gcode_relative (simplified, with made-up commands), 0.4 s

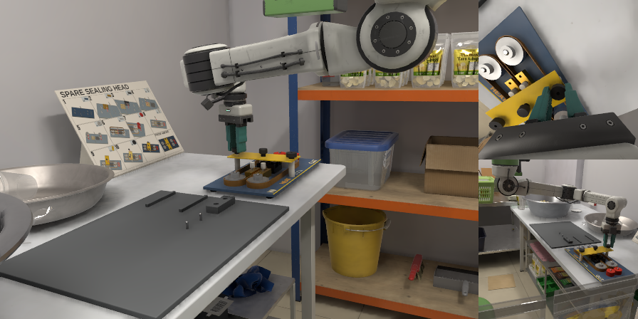R 813 -334 88, 0 0 -100, 94 -35 0, 28. Base. Camera 206 779 348, 46 -86 -23, -88 -47 -4

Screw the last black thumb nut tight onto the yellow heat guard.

G91 G1 X0.0 Y0.9 Z-0.1 A-0.1 B-0.1 C-48.1 S19.2
